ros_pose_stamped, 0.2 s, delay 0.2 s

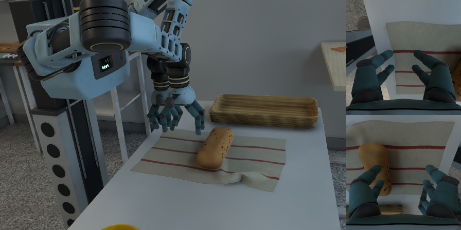R 359 -39 109, 1 0 -100, -100 1 -1, 89, tips 19 -53 131, 19 53 131, -19 53 131, -19 -53 131. L 253 74 57, 0 0 -100, 100 -1 0, 40, tips 19 28 131, 19 -28 131, -19 -28 131, -19 28 131. Base. Camera 670 -853 530, -35 85 -40, 93 35 -9
right_pose: {position: {x: 0.3593, y: -0.0388, z: 0.1095}, orientation: {x: -0.702, y: 0.712, z: -0.004, w: 0.006}}
right_gripper: {position: 0.0895}
right_thumb: {thumb_x: 0.0186, thumb_y: -0.0529, thumb_z: 0.1313}
right_index: {index_x: 0.0186, index_y: 0.0528, index_z: 0.1310}
right_middle: {middle_x: -0.0186, middle_y: 0.0528, middle_z: 0.1309}
right_ring: {ring_x: -0.0186, ring_y: -0.0533, ring_z: 0.1309}
left_pose: {position: {x: 0.2534, y: 0.0743, z: 0.0567}, orientation: {x: 0.711, y: 0.703, z: -0.002, w: 0.001}}
left_gripper: {position: 0.0401}
left_thumb: {thumb_x: 0.0186, thumb_y: 0.0281, thumb_z: 0.1312}
left_index: {index_x: 0.0186, index_y: -0.0282, index_z: 0.1310}
left_middle: {middle_x: -0.0186, middle_y: -0.0282, middle_z: 0.1310}
left_ring: {ring_x: -0.0186, ring_y: 0.0279, ring_z: 0.1313}
base: {forward: 0.0000, left: 0.0000, turn_left: 0.000}

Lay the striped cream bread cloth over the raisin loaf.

right_pose: {position: {x: 0.2669, y: -0.0734, z: 0.0860}, orientation: {x: -0.702, y: 0.712, z: -0.002, w: -0.001}}
right_gripper: {position: 0.0898}
right_thumb: {thumb_x: 0.0186, thumb_y: -0.0530, thumb_z: 0.1313}
right_index: {index_x: 0.0186, index_y: 0.0529, index_z: 0.1310}
right_middle: {middle_x: -0.0186, middle_y: 0.0536, middle_z: 0.1316}
right_ring: {ring_x: -0.0186, ring_y: -0.0529, ring_z: 0.1310}
left_pose: {position: {x: 0.2534, y: 0.0743, z: 0.0567}, orientation: {x: 0.711, y: 0.703, z: -0.001, w: 0.001}}
left_gripper: {position: 0.0404}
left_thumb: {thumb_x: 0.0186, thumb_y: 0.0283, thumb_z: 0.1313}
left_index: {index_x: 0.0186, index_y: -0.0276, index_z: 0.1316}
left_middle: {middle_x: -0.0186, middle_y: -0.0276, middle_z: 0.1316}
left_ring: {ring_x: -0.0186, ring_y: 0.0280, ring_z: 0.1315}
base: {forward: 0.0001, left: -0.0001, turn_left: 0.000}
